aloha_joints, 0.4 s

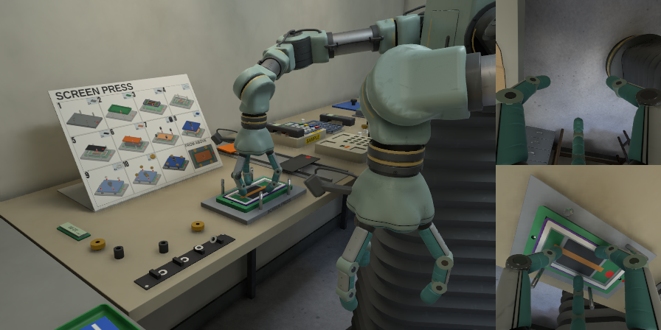R joints 82 7 -101 82 -124 93 -6, 498 25 841, 0 0 -100, -58 -81 0, 57, tips 0 -37 146, 32 18 146, -32 18 146. L joints 49 96 -60 118 -121 94 -82, 304 506 920, -1 1 -100, 20 -98 -1, 95, tips 0 55 146, 48 -28 146, -48 -27 147. Torso joints 375. Base. Camera 430 952 1229, 8 -94 -34, -100 -9 0
[0.852, 1.672, -1.056, 2.065, -2.110, 1.641, -1.440, 0.67, 0.000, 0.055, 0.146, 0.048, -0.028, 0.146, -0.048, -0.027, 0.147, 1.432, 0.125, -1.755, 1.432, -2.167, 1.616, -0.097, 0.40, 0.000, -0.037, 0.146, 0.032, 0.018, 0.146, -0.032, 0.018, 0.146, 0.375, 0.000, 0.000, 0.000]

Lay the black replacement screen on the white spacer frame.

[0.852, 1.672, -1.056, 2.066, -2.111, 1.641, -1.440, 0.67, 0.000, 0.056, 0.146, 0.048, -0.028, 0.146, -0.048, -0.027, 0.147, 1.434, 0.117, -1.753, 1.422, -2.163, 1.618, -0.101, 0.41, 0.000, -0.037, 0.146, 0.032, 0.018, 0.147, -0.032, 0.018, 0.146, 0.375, 0.000, 0.000, 0.000]
